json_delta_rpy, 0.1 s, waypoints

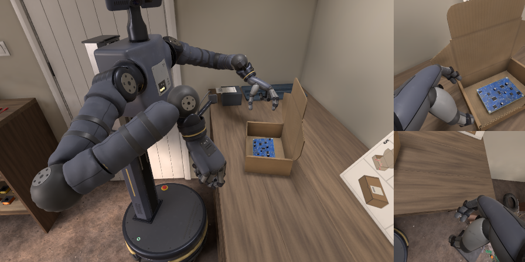R 371 -346 1013, -29 12 -95, 88 -37 -31, 37, tips 15 21 125, 24 72 125, 6 73 125, -10 40 66, -21 39 60. L 512 108 1001, 6 -47 -88, -100 1 -7, 78, tips 15 -1 125, 24 -93 125, 7 -94 126, -10 -40 66, -21 -39 60. Base. Camera 485 -756 1439, -25 80 -55, 96 26 -5

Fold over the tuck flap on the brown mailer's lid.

{"right": {"position": {"x": -3.4, "y": -3.9, "z": 1.0}, "rotation": {"roll": -0.1, "pitch": 0.1, "yaw": -0.7}, "grip": 0.39, "thumb": {"thumb_x": -0.5, "thumb_y": -0.5, "thumb_z": -0.2}, "index": {"index_x": 0.3, "index_y": 0.3, "index_z": 0.2}, "middle": {"middle_x": 0.0, "middle_y": 0.1, "middle_z": 0.0}, "ring": {"ring_x": -0.2, "ring_y": -0.2, "ring_z": -0.5}, "little": {"little_x": -0.4, "little_y": -0.1, "little_z": -0.6}}, "left": {"position": {"x": 4.3, "y": -22.2, "z": -0.4}, "rotation": {"roll": 0.1, "pitch": 0.1, "yaw": -2.9}, "thumb": {"thumb_x": 0.1, "thumb_y": 0.3, "thumb_z": 0.0}, "index": {"index_x": 0.0, "index_y": -0.2, "index_z": 0.0}, "middle": {"middle_x": 0.0, "middle_y": 0.6, "middle_z": -0.5}, "ring": {"ring_x": 0.4, "ring_y": 0.0, "ring_z": 0.7}, "little": {"little_x": 0.1, "little_y": 0.2, "little_z": 0.7}}, "base": {"forward": 0.0, "left": 0.0, "turn_left": 1.9}}
